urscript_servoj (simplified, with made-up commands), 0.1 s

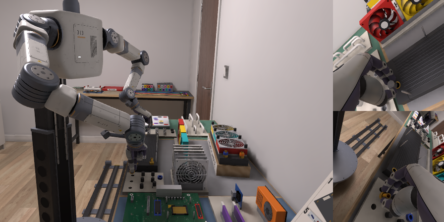R joints 56 38 -93 83 106 -54 -88, 430 -122 856, 1 0 -100, -45 89 0, 9, tips 15 34 124, 24 58 125, 6 57 125, -10 41 58, -21 40 53. L joints 12 76 -88 129 -21 -70 123, 245 335 865, 0 0 -100, -91 -42 0, 12, tips 15 -31 124, 24 -58 125, 6 -58 126, -10 -43 56, -22 -42 51. Torso joints 861. Base. Camera 888 -906 1299, -37 90 -22, 92 39 3
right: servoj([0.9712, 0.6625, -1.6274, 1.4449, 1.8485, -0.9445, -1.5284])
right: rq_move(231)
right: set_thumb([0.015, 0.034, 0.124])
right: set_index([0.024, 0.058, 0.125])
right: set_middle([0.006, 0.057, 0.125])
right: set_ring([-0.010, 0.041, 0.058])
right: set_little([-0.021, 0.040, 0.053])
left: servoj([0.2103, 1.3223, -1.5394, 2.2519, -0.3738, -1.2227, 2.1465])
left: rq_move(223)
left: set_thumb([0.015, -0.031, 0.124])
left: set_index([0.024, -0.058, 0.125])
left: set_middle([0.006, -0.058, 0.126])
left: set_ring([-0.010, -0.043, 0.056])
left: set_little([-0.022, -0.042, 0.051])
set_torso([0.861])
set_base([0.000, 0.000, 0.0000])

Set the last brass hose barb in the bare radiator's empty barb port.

right: servoj([0.9870, 0.6062, -1.6313, 1.3961, 1.8576, -1.0535, -1.6490])
right: rq_move(255)
right: set_thumb([0.016, 0.046, 0.120])
right: set_index([0.023, 0.053, 0.123])
right: set_middle([0.006, 0.050, 0.122])
right: set_ring([-0.010, 0.042, 0.057])
right: set_little([-0.021, 0.040, 0.052])
left: servoj([0.2102, 1.3226, -1.5395, 2.2530, -0.3742, -1.2238, 2.1464])
left: rq_move(255)
left: set_thumb([0.017, -0.046, 0.119])
left: set_index([0.022, -0.051, 0.123])
left: set_middle([0.006, -0.050, 0.123])
left: set_little([-0.021, -0.042, 0.051])
set_base([0.000, 0.000, -0.0001])
